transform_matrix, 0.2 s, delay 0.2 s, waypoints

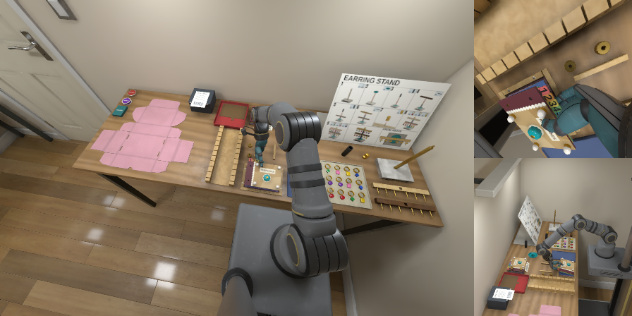R 367 124 46, -93 -26 -26, 26 2 -96, 15, tips 12 27 104, 18 55 105, 4 55 104. Base. Head 9 60. Camera 6 170 709, 50 8 -86, 16 -99 0
matrix: -0.261 0.261 -0.929 0.367 0.964 0.023 -0.264 0.124 -0.048 -0.965 -0.258 0.046; gripper: 0.015; thumb: 0.012 0.027 0.104; index: 0.018 0.055 0.105; middle: 0.004 0.055 0.104
base: 0.000 0.000 0.000
head: 0.165 1.042

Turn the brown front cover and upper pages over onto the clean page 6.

matrix: -0.169 0.399 -0.901 0.371 0.985 0.036 -0.169 0.126 -0.035 -0.916 -0.399 0.048; gripper: 0.048; thumb: 0.012 0.011 0.104; index: 0.018 0.068 0.105; middle: 0.004 0.078 0.104
base: 0.000 -0.001 0.000
